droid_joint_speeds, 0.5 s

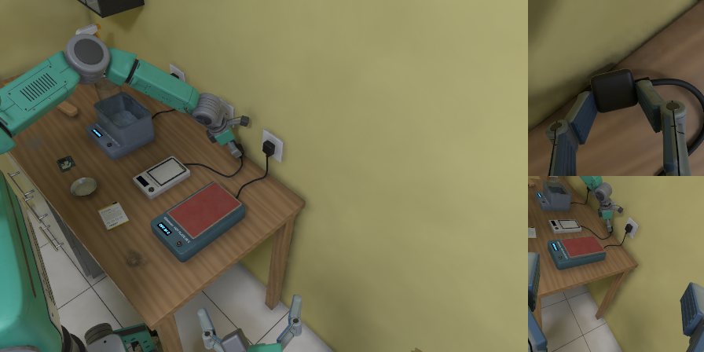R joints 138 99 69 130 -41 -49 138, 372 -318 407, 44 86 -27, 90 -42 12, 116. L joints 103 30 44 73 96 37 -148, 707 323 44, 44 -1 -90, -20 -98 -9, 40. Torso joints 241. Base. Camera 225 -530 965, 40 55 -73, 85 -53 6

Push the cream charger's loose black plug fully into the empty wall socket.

[0.00, 0.00, 0.00, 0.00, 0.00, 0.00, 0.00, 0.00, 0.21, 0.14, -0.13, 0.34, -0.39, -0.19, 0.08, 0.74, 0.000, 0.000, 0.000, 0.000]
